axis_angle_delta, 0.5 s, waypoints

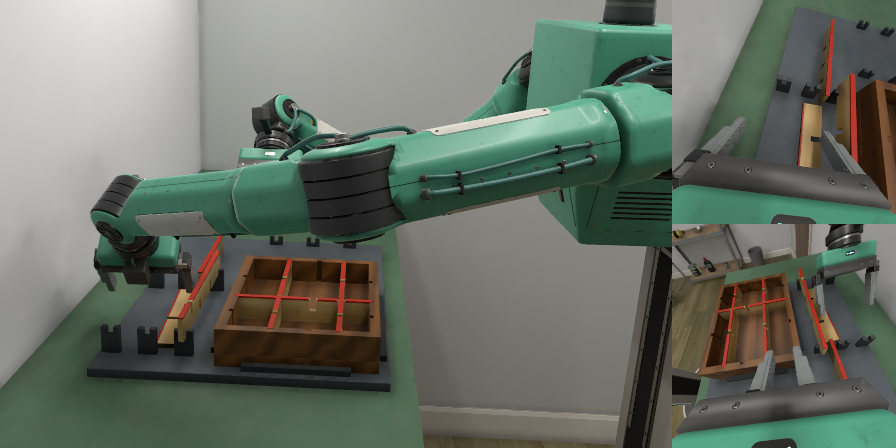R 586 -115 143, 2 76 -65, 100 -3 0, 27. L 753 20 59, 2 -64 -77, -100 -3 0, 110. Base. Camera 476 1137 510, -1 -96 -29, -100 0 4

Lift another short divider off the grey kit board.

right position: 0.0 0.0 0.0; rotation: -1.00 -0.05 0.04 0.1
left position: 0.1 -0.4 -2.3; rotation: -0.73 0.05 0.69 0.3
base: 0.0 0.0 0.0
